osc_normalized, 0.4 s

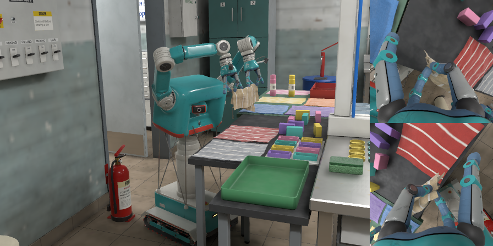R 507 -186 193, 30 3 -95, -95 -10 -30, 1, tips 0 -6 121, 81 0 120, 0 8 121, -75 0 122. L 490 27 194, 30 3 -95, 95 9 30, 0, tips 0 5 122, 75 0 122, 0 -8 122, -75 0 122. Base. Camera 1702 -1732 509, -68 69 -24, 71 70 -3

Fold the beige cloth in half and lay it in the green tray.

[-0.013, -0.009, 0.004, 0.000, 0.000, 0.000, 1.00, 0.000, 0.000, 0.000, 0.000, 0.000, 0.000, 0.000, 0.000, 0.000, 0.000, 0.000, 0.000, -0.004, -0.009, 0.003, 0.003, -0.011, -0.013, 1.00, 0.000, 0.000, 0.000, 0.000, 0.000, 0.000, 0.000, 0.000, 0.000, 0.000, 0.000, 0.000, -0.095, 0.051, -0.211]
